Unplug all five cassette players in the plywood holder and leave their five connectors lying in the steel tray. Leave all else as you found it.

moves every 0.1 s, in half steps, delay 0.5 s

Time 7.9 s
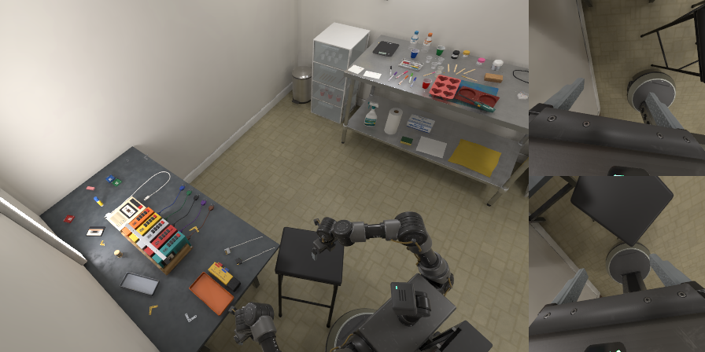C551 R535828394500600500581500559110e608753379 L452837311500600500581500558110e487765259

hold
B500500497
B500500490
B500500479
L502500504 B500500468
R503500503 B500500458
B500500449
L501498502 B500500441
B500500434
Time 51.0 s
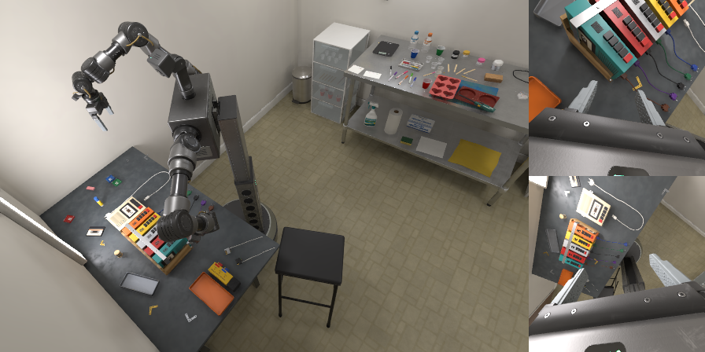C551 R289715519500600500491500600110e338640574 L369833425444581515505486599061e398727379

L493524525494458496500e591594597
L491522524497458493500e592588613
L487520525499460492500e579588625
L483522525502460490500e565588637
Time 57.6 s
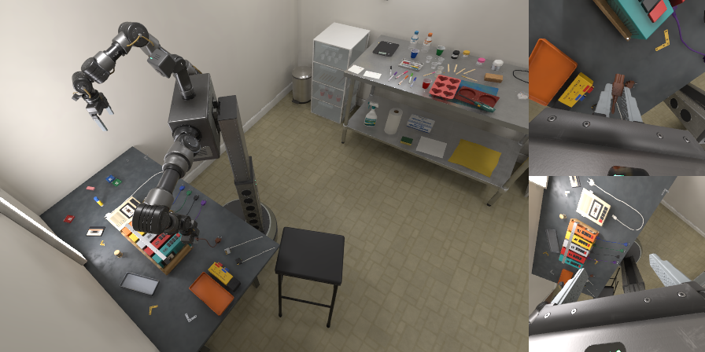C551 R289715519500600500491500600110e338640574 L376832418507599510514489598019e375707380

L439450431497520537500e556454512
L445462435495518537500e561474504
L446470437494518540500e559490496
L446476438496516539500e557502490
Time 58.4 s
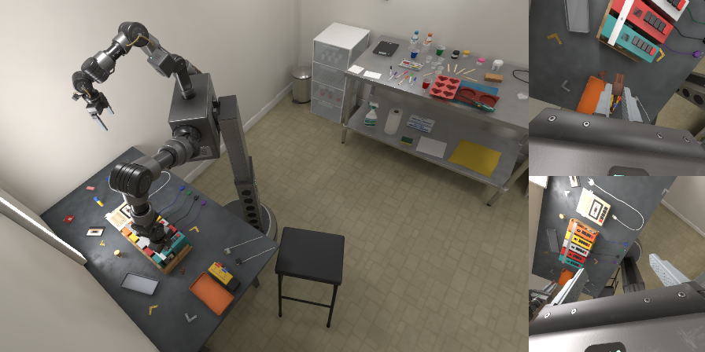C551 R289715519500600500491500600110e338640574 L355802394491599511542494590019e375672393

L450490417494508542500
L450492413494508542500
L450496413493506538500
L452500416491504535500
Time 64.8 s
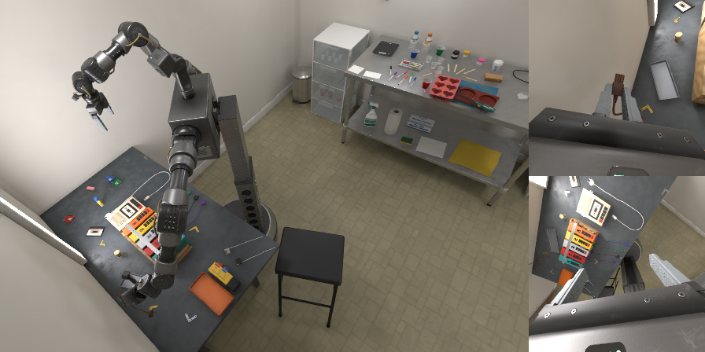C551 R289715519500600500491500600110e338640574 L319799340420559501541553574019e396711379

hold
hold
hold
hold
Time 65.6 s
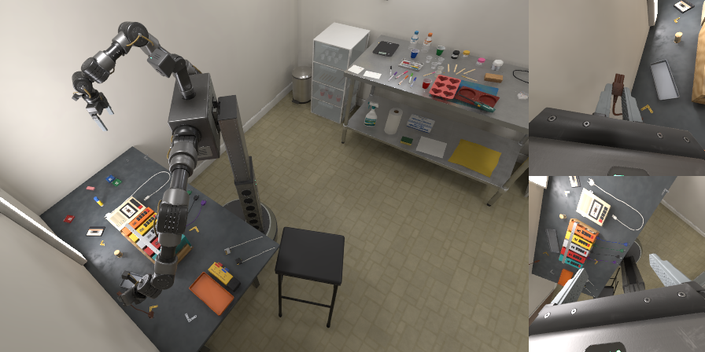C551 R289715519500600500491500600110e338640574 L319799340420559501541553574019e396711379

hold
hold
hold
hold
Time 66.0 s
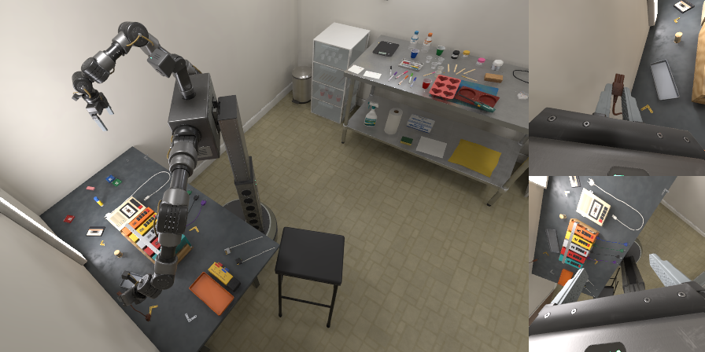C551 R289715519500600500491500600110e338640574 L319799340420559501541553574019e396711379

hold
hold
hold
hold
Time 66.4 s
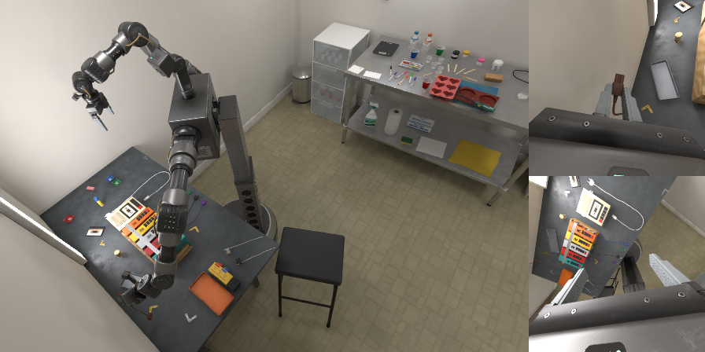C551 R289715519500600500491500600110e338640574 L319799340420559501541553574019e396711379

hold
hold
hold
hold
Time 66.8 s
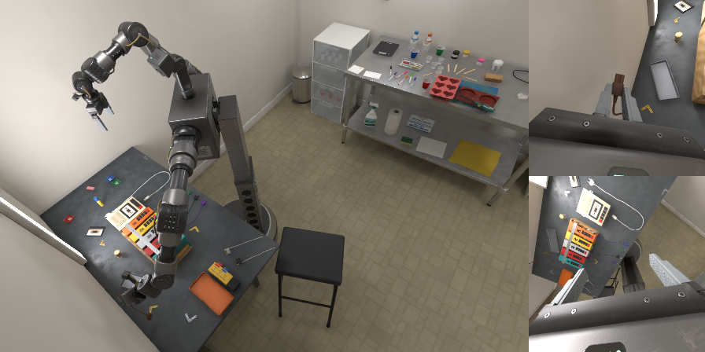C551 R289715519500600500491500600110e338640574 L319799340420559501541553574019e396711379

hold
hold
hold
hold
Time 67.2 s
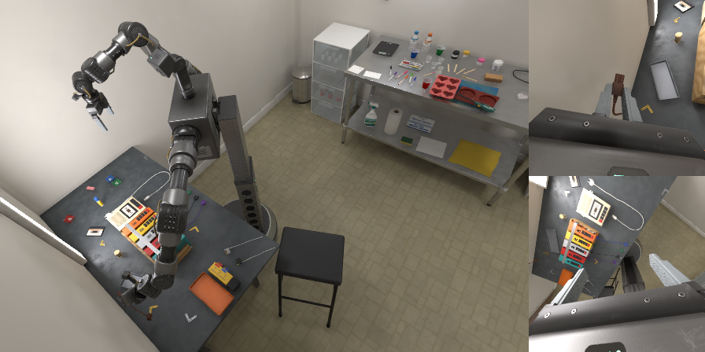C551 R289715519500600500491500600110e338640574 L319799340420559501541553574019e396711379

hold
hold
hold
hold
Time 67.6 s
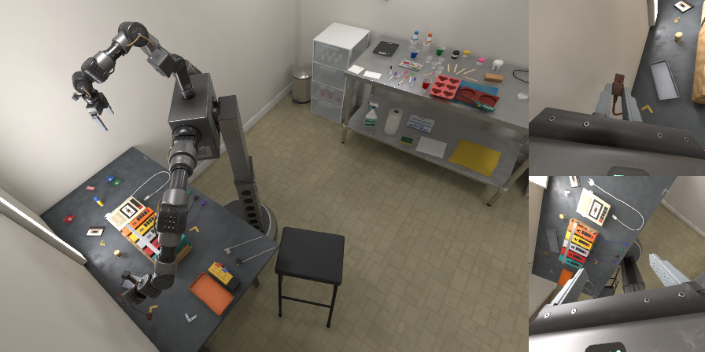C551 R289715519500600500491500600110e338640574 L319799340420559501541553574019e396711379

hold
hold
hold
hold
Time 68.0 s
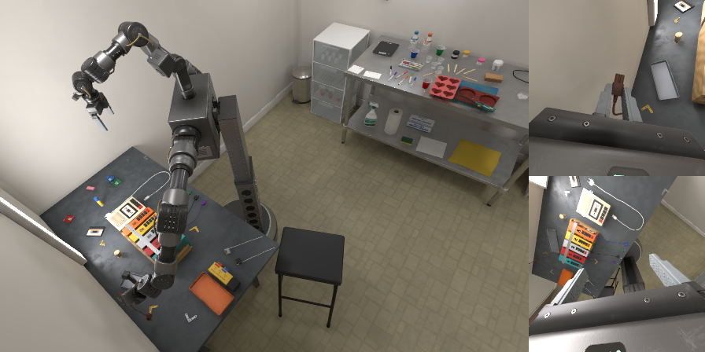C551 R289715519500600500491500600110e338640574 L319799340420559501541553574019e396711379

L490510491500502504500
L477524484502504510500
L465550480502508514500
L456570489502514514500
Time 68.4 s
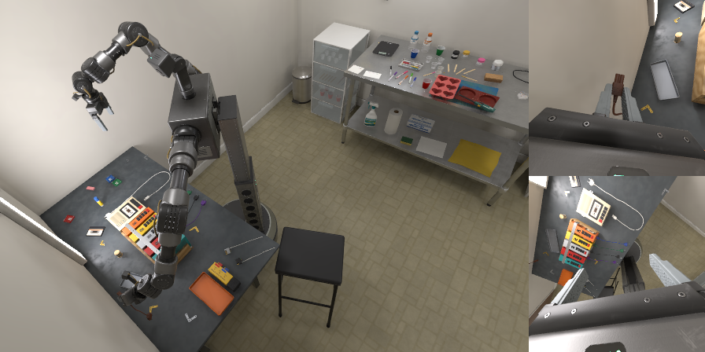C551 R289715519500600500491500600110e338640574 L319799340420559501541553574019e396711379

L448582521504524509500
L443578554507532501500
L441568579508536492500
L441556590505536487500
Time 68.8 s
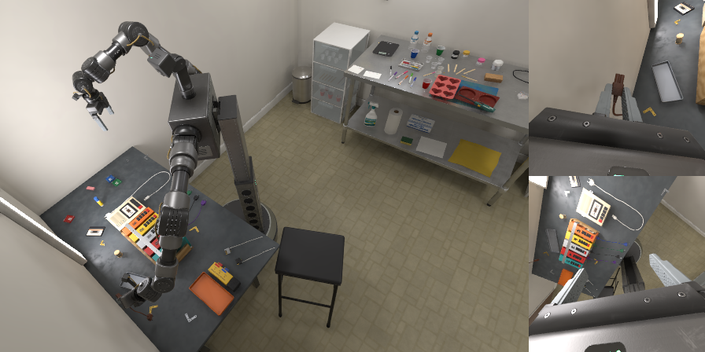C551 R289715520500600500491500600110e338640574 L317802338417556504540554574019e396717378

L442556596501534482500
L445560592497530477500
L447564583489522474500
L451566572479512472500
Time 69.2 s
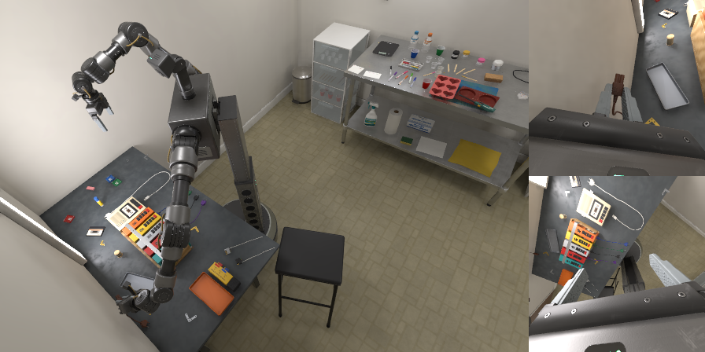C551 R289715519500600500491500600110e338640574 L306818343417552520550554568018e389741380

L457568565471504469500
L460572562468500468500
L459578560469500470500
L456588559472502471500
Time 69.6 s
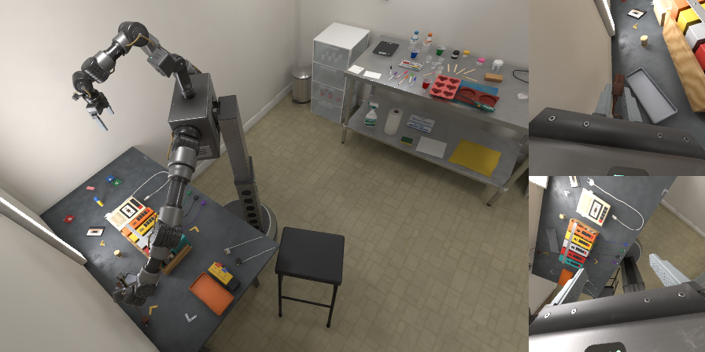C551 R289715519500600500491500600110e338640574 L295830361430561537570546555018e377746382

L460590548479502477500e409540547
L469588538487502482500e419550554
L480582524492502488500
L492574517496500491500
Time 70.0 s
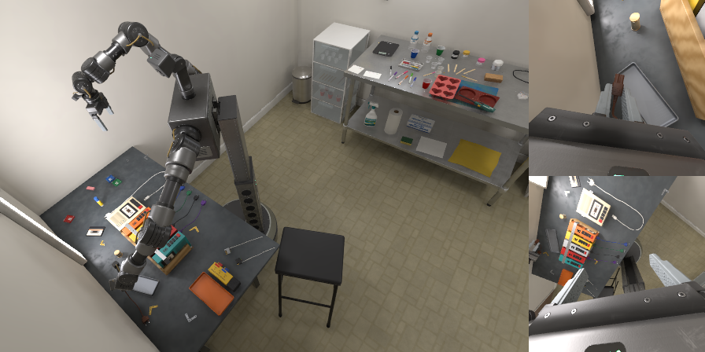C551 R289715519500600500491500600110e338640574 L286844374446580527580540545018e366745384

L497558508
L498542505499500498510
L499522503500500500508
hold
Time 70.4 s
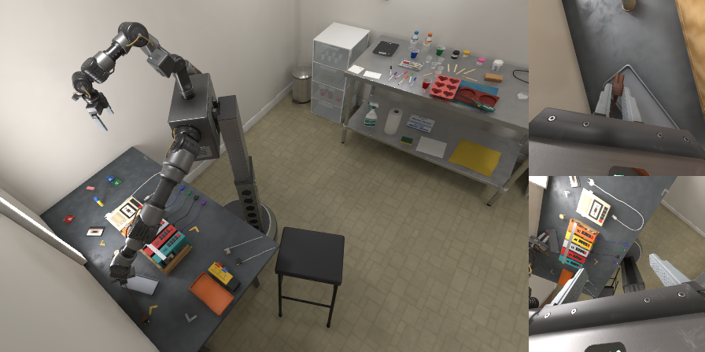C551 R288715519500600500491500600110e338640574 L278861383459590517586532539018e349752392

hold
hold
hold
hold
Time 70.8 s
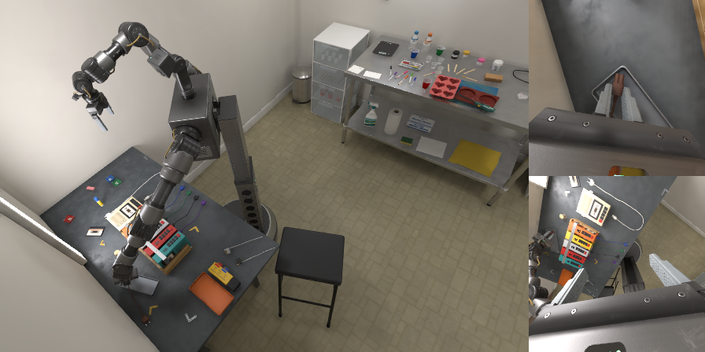C551 R289715519500600500491500600110e338640574 L277872385462591516588530538018e342764402

hold
L507482497501498502503
L515458494505496502505
L520422491510488507500
L522398495514480511500
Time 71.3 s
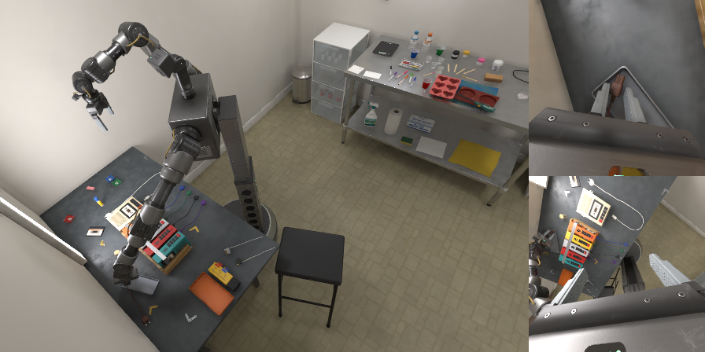C551 R289715519500600500491500600110e338640574 L277872385461591516587530538026e342764402

L521386497518472516500
L516386502521470517505
L518396512522468514500
L524404524525468511500
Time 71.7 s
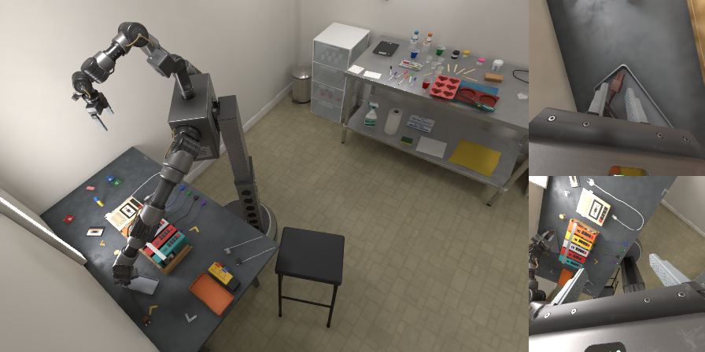C551 R288715519500600500491500600110e338640574 L279867384460590517586530541031e345761398

L537424543528470505500
L548440560530472500500
L558462571530476493500
L560474576531476491503
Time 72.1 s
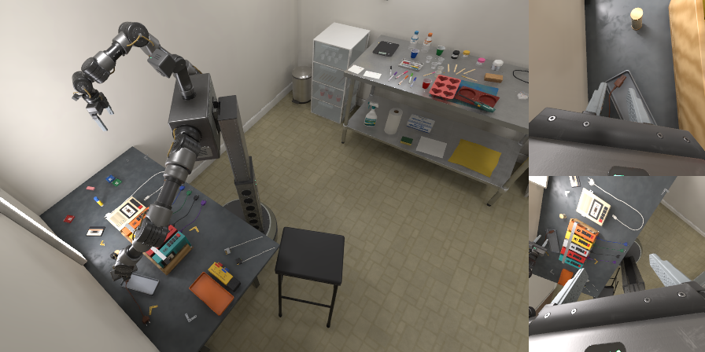C551 R289715519500600500491500600110e338640574 L283846384448584518574533559036e362746385

L561488578531476486500
L561496578532476484500
L559500574529476483500
L559502574529476481500
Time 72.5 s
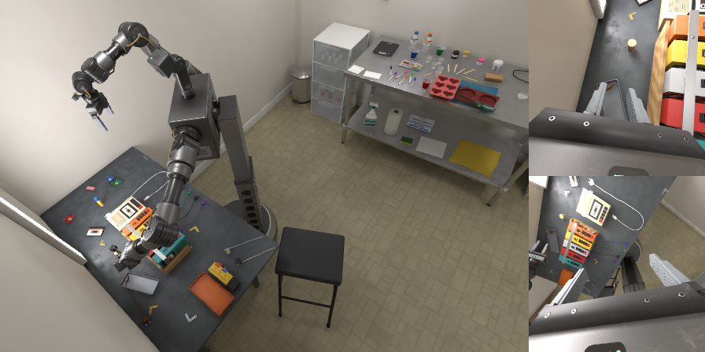C551 R289715519500600500491500600110e338640574 L290832393442579522559522578036e377736380

L557502569526476480500
L557502569526476480500
L558502566526474480500
L557500564526474480500
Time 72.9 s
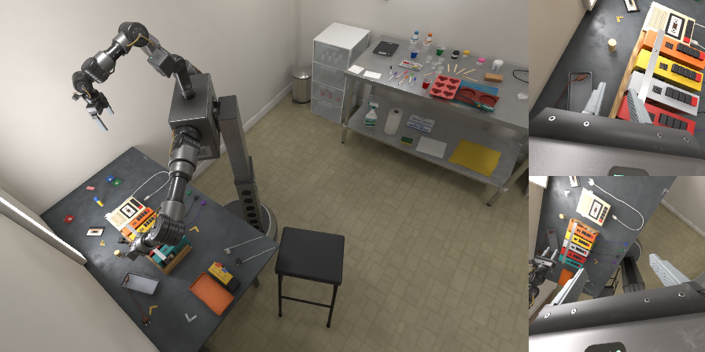C551 R289715519500600500491500600110e338640574 L302830408445579529545499589039e385732378

L556500563523474479500
L558500562521474478500
L557500560519472478500
L556500556519470478500
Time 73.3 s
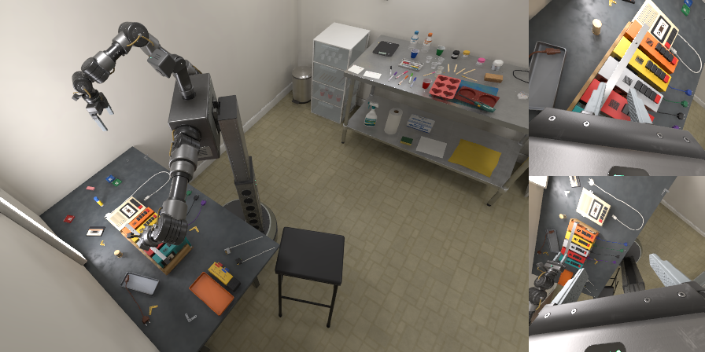C551 R289715519500600500491500600110e338640574 L314830422450580534528478593039e388730378

L550502554515468480500
L548504553513466479500
L541510554509466481500
L537518554504466481500e469536505
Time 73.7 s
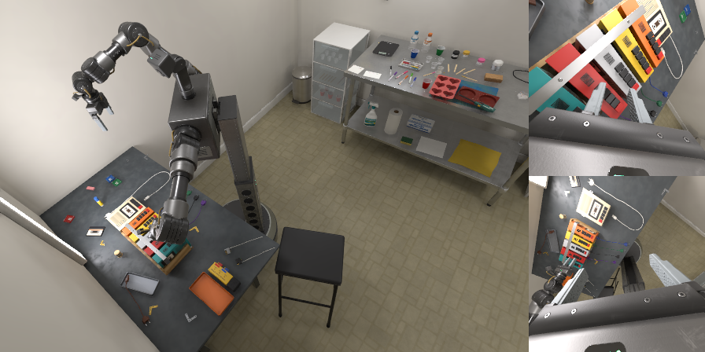C551 R289715519500600500491500600110e338640574 L325830434455581538506461592039e390729378

L535536544496466480500
L531550530487468482500
L532562518481468482500
L526564510477470484500
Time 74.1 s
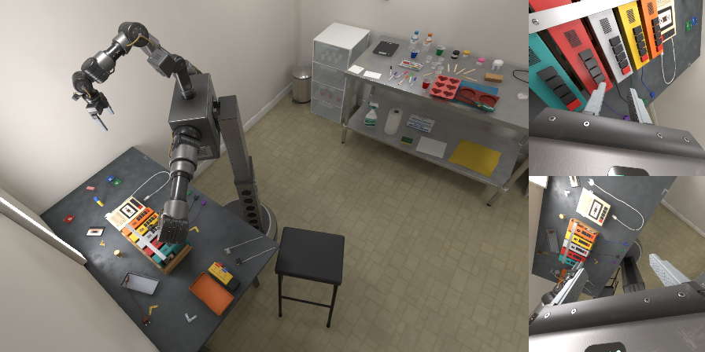C551 R289715519500600500491500600110e338640574 L334831444458583536480453586039e390731378

L517556503473470488500
L507546501471472493500
L501540497471472498500
L497538493469472499500
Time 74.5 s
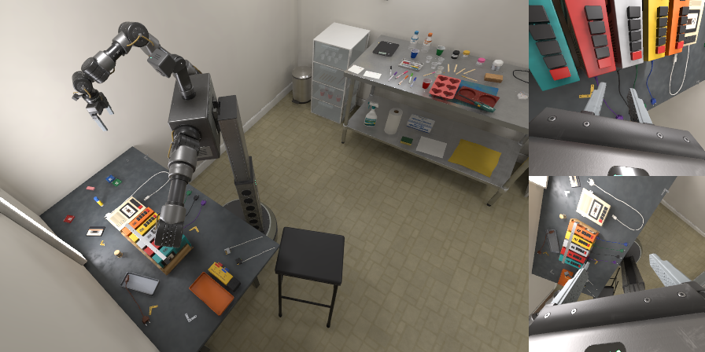C551 R289715519500600500491500600110e338640574 L341838452463590524455460580039e383740380

L492538488468476501500
L489536485468478501500
L491536484472482501500
L491536484475486502500
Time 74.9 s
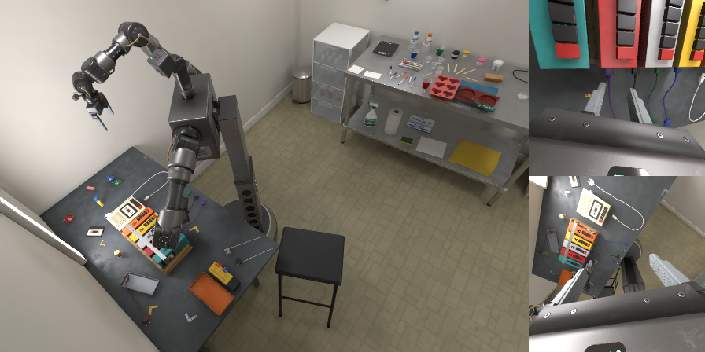C551 R289715519500600500491500600110e338640574 L344849453467594500437478574039e374756386

L486534484479490503500
L485532485482494504500
L493522490
hold
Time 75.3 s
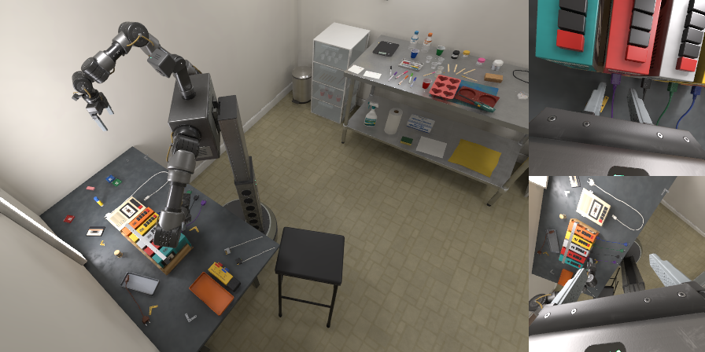C551 R289715519500600500491500600110e338640574 L343857451469592475425492566039e367770394

hold
hold
L500500500500500500461
hold
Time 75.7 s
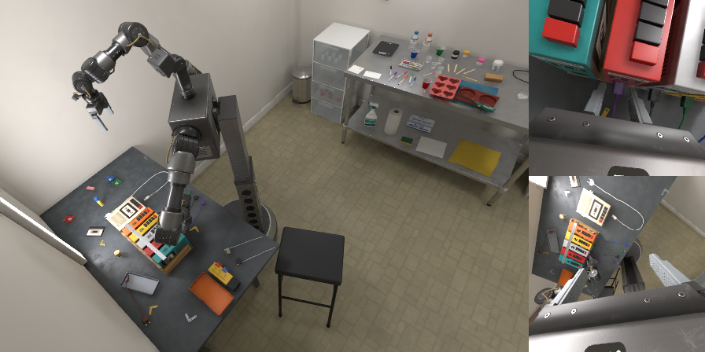C551 R289715519500600500491500600110e338640574 L340863447469587461421499561039e364778401

hold
hold
hold
hold
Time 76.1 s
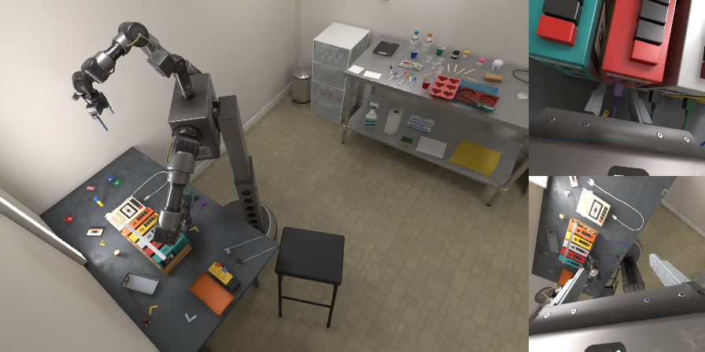C551 R289715519500600500491500600110e338640574 L340864447469587461421500562039e362778401

L503500503
L509500509
L516500517
L523500527
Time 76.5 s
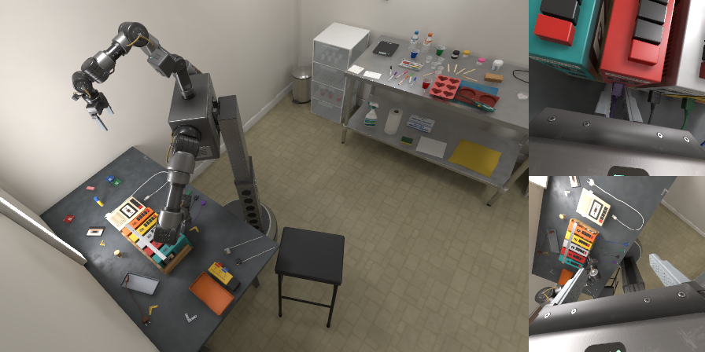C551 R289715519500600500491500600110e338640574 L340864447469587461421500562019e362778401

L526498528
L519498522
hold
hold
hold
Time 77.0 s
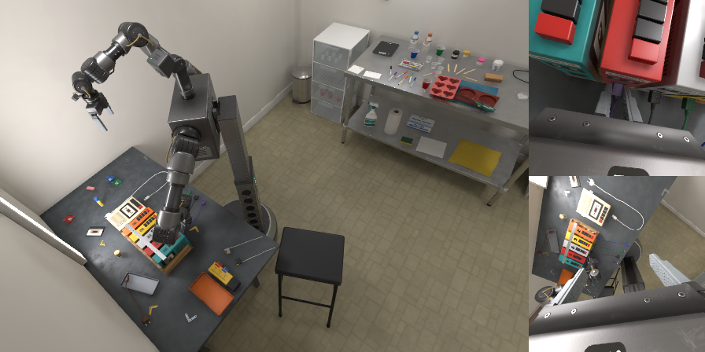C551 R288715519500600500491500600110e338640574 L340864448468586460421500561019e360778403

hold
hold
hold
L521482493499502498500
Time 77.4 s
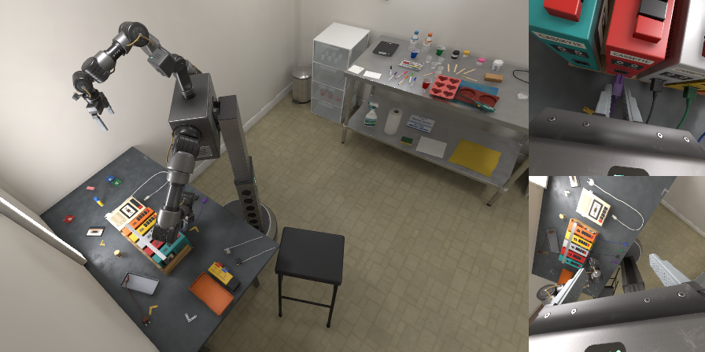C551 R289715520500600500491500600110e338640574 L344864452469587461421500562019e360780404

L539464480499508494500e490466478
L563452465503514488500e503444457
L579454456508518479500e526430440
L587464455515518474500e557422431
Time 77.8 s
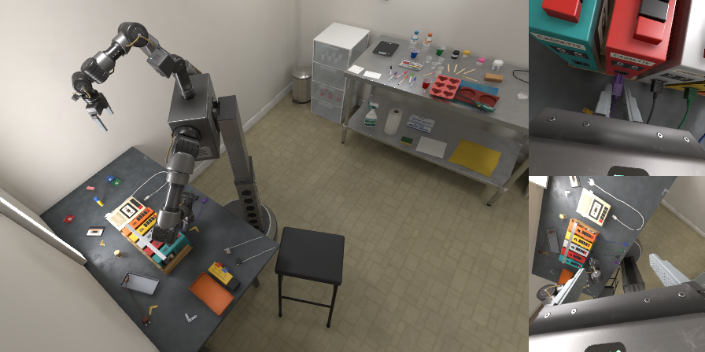C551 R288715519500600500491500600110e338640574 L343864451469587461421500562019e360780404

L582474459520518471500e578416430
L575484467525518473500e603418437
L568486470528518474500e598414444
L561484469530518478500
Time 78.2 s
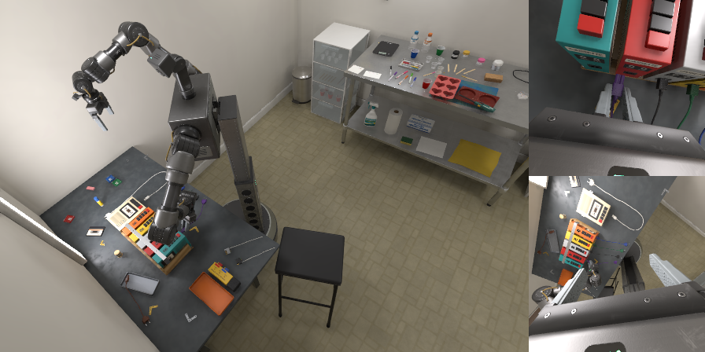C551 R289715519500600500491500600110e338640574 L350858448470588463424502566019e358774400

L558480463532516479500
L555474460534516483500
L546464456533518490500
L534448452530520498500
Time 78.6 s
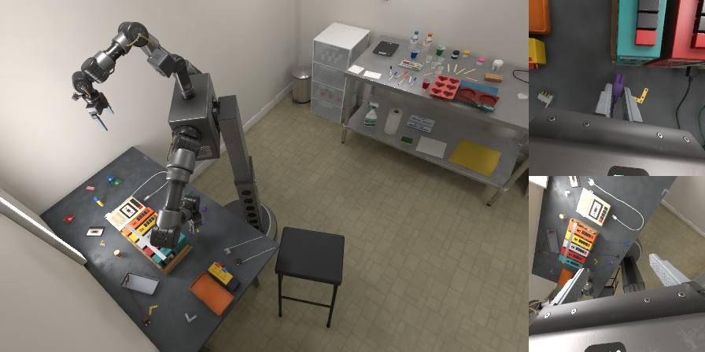C551 R289715519500600500491500600110e338640574 L366853440483596477434506575019e373758387

L519436450529520507500
L500428452526522515500
L484422455521524523500
L469422459515528528500
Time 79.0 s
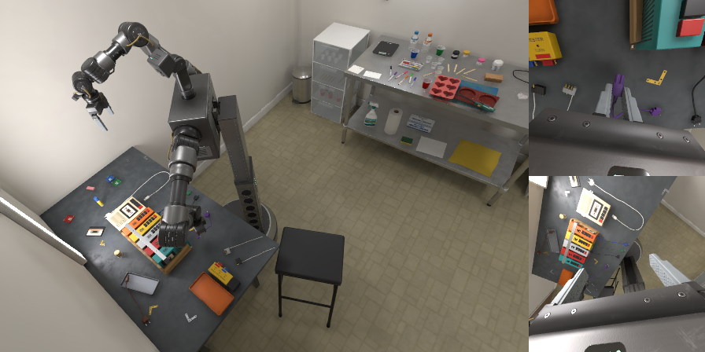C551 R289715519500600500491500600110e338640574 L377849434495600500444498583019e388739380

L463428462507528532500e559426524
L459434461501528532500e553442525
L459440461499528531500
L458444460493528529500
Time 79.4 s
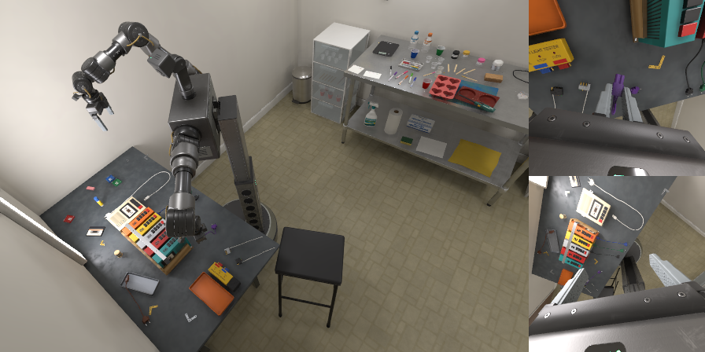C551 R289715519500600500491500600110e338640574 L382837424494598520456480588019e403716379

L458448455489528529500
L455452452486528528500
L453454449484528529500
L452458445482526528500
